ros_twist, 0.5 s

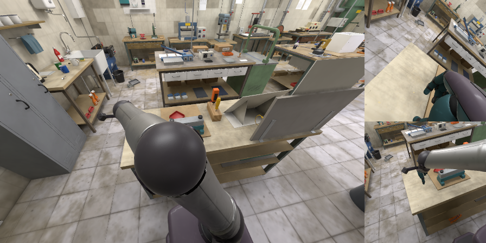R 521 298 218, 0 0 -100, 100 0 0, 30, tips 15 15 125, 15 77 125, 6 43 74, -10 40 66, -21 39 60. Base. Camera 22 140 708, 71 -14 -69, -19 -98 0

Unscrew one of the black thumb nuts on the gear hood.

twist: {linear: {x: 0.061, y: -0.229, z: -0.022}, angular: {x: 0.00, y: 0.00, z: -0.02}}
gripper: {position: 0.026}
thumb: {thumb_x: 0.000, thumb_y: 0.019, thumb_z: -0.001}
index: {index_x: 0.000, index_y: -0.005, index_z: 0.000}
middle: {middle_x: 0.000, middle_y: 0.000, middle_z: 0.002}
ring: {ring_x: 0.000, ring_y: 0.000, ring_z: 0.001}
little: {little_x: 0.000, little_y: 0.000, little_z: 0.001}
cmd_vel: {linear: {x: 0.000, y: 0.000}, angular: {z: 0.000}}
